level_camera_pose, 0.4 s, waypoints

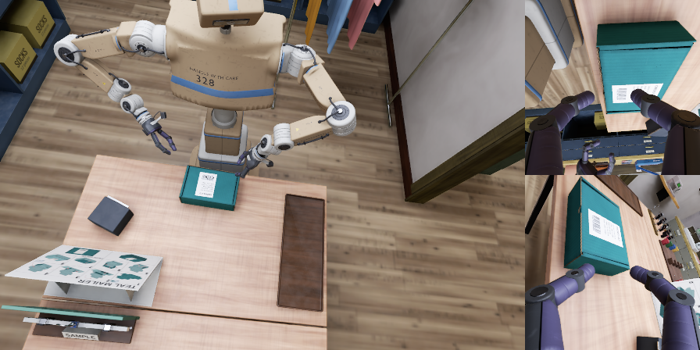R -245 1137 631, 66 42 -62, -22 -68 -70, 40, tips 0 -29 146, 0 28 147. L 44 1133 562, -46 89 1, -11 -4 -99, 41, tips 0 29 146, 0 -29 147. Base. Camera 1303, 11 90 42, 99 -13 0
R439784408566542438478432430040t500500500i500500500 L511783390454589501489496401041t500500500i500500500 B500500500

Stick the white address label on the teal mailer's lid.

R438783408566542438478432430040 L520782393455589502489497401041
